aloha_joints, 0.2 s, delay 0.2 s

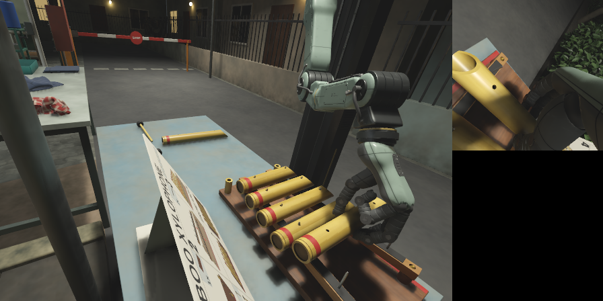R joints -74 26 81 2 -78 -41, 264 614 146, 35 -10 -93, -28 94 -21, 35, tips 19 28 149, 31 83 150, 8 82 149, -13 52 67. Torso joints 758. Base. Camera 618 862 463, -24 -85 -48, -97 23 9
[-1.286, 0.462, 1.414, 0.026, -1.361, -0.711, 0.31, 0.019, 0.028, 0.149, 0.031, 0.083, 0.150, 0.008, 0.082, 0.149, -0.013, 0.052, 0.067, 0.758, 0.000, 0.000, 0.000]

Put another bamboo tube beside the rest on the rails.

[-1.286, 0.458, 1.389, 0.027, -1.331, -0.712, 0.18, 0.021, 0.049, 0.144, 0.030, 0.072, 0.147, 0.008, 0.073, 0.146, -0.013, 0.052, 0.067, 0.758, 0.000, 0.000, 0.000]
